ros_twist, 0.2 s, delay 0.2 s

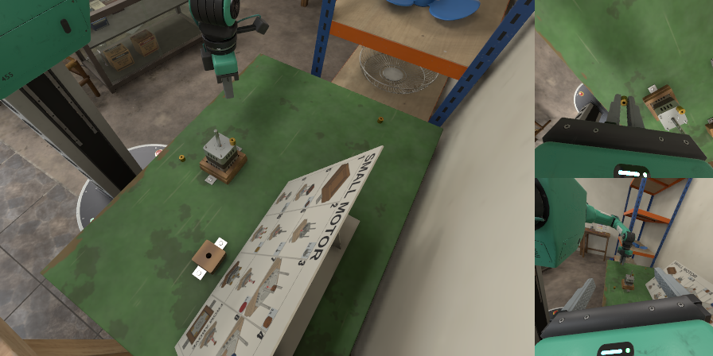R 323 -308 329, 14 99 -7, 90 -10 42, 110. L 427 219 126, 0 0 -100, 72 -70 -1, 12. Base. Camera 795 -177 617, -27 42 -87, 84 54 0

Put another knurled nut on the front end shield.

right_twist: {linear: {x: 0.000, y: -0.002, z: -0.001}, angular: {x: 0.00, y: 0.00, z: 0.00}}
right_gripper: {position: 0.110}
left_twist: {linear: {x: 0.049, y: -0.206, z: 0.088}, angular: {x: -0.02, y: -0.01, z: 0.40}}
left_gripper: {position: 0.000}
cmd_vel: {linear: {x: 0.000, y: 0.000}, angular: {z: 0.00}}
